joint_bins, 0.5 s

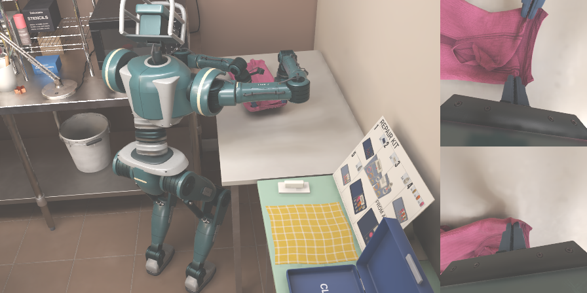R joints 95 68 -98 102 93 -87 85, 438 -353 874, -3 2 -100, -77 -63 1, 3. L joints 77 -20 -83 79 63 -85 46, 351 -248 873, 20 -25 -95, -78 -63 0, 4. Torso joints 315. Base. Camera -1215 -1012 1973, 68 41 -61, 49 -87 -5

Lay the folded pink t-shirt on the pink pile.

141 119 140 119 138 104 129 13 142 131 147 131 139 112 123 12 128 128 128 128
